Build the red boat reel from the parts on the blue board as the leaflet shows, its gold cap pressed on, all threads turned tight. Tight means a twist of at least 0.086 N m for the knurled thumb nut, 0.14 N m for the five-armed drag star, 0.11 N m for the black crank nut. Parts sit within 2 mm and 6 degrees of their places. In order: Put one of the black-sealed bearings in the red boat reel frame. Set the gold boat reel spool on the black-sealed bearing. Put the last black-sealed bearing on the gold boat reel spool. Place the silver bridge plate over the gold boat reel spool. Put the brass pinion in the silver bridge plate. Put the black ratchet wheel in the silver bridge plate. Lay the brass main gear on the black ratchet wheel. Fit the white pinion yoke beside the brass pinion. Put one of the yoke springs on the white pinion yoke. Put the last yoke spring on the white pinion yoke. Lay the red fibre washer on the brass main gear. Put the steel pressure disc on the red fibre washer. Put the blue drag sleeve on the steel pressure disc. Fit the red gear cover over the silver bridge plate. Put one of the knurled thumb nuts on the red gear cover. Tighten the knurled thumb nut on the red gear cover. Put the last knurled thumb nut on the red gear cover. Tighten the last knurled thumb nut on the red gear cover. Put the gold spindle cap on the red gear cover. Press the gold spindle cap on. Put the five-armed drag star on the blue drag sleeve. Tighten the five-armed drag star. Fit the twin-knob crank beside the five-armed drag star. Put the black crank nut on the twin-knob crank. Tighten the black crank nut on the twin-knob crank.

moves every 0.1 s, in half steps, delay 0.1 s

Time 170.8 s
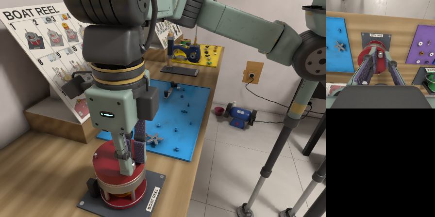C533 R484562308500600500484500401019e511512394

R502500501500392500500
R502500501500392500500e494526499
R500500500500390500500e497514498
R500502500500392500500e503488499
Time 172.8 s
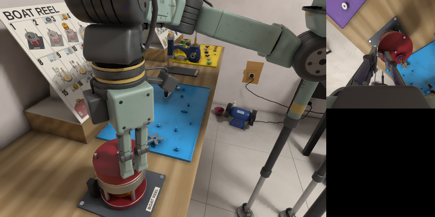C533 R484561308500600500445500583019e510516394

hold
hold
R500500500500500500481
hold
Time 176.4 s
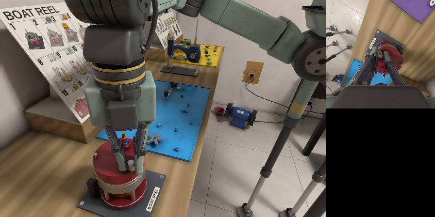C533 R484562308500600500400500491013e514504394

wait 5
R500502500
hold
hold
R500502500500500500510
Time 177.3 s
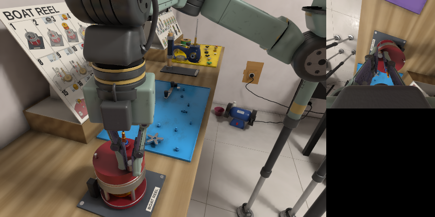C533 R484562308500600500400500503013e514504394

R500502500500500500505
hold
hold
hold
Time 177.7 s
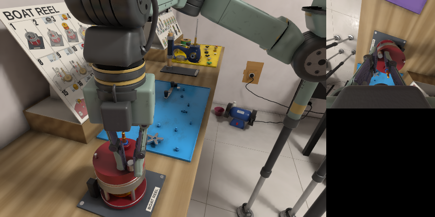C533 R484562308500600500400500503018e514504394

hold
R499472502500498500500
R500446507500494500500
R507436527500472500500
R514444552500446500509
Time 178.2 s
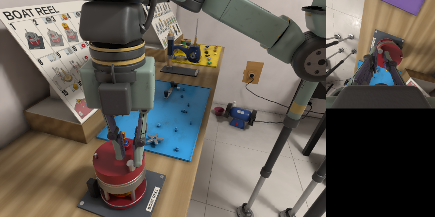C533 R485555310500600500400500498018e515501394

R519468576500422500500
R520494588501408498500
R522510594501402498500e518546584
R523520596501398498500e521556586
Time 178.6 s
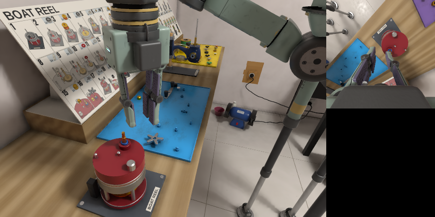C533 R489549326500600500418500442027e520502408

R523524596500400500500e531548585
R525528596502400501500e547528585
R525526593503400499500e557508577
R525526593501400498500e562514576
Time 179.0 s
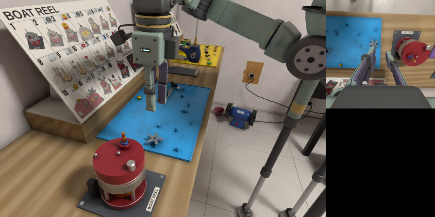C533 R494554347499600500480499402027e527511427

R524528595501400498500e571510573
R523528596501400498500e572514567
R524526595503400499500e577512563
R523526592500400500500e581510556
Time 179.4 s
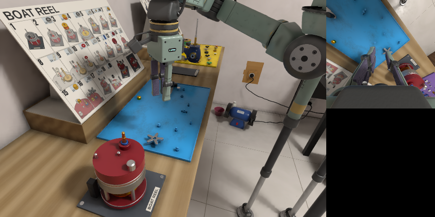C533 R499560368500600500551500414027e542514443

R524526595500400500500e583518553
R524526595500398500500e582534550
R522526594503400499500e581522540
R523526592503402499500e579528535
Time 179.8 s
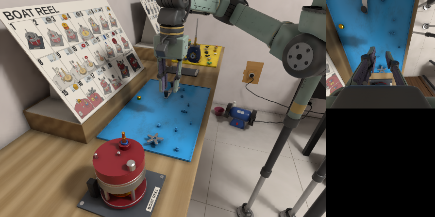C533 R504566388500600499596500472027e560519455

R524526595502398501500
R524526595500398500500
R523526592501402498500e578520517
R523526592503402499500e579500511
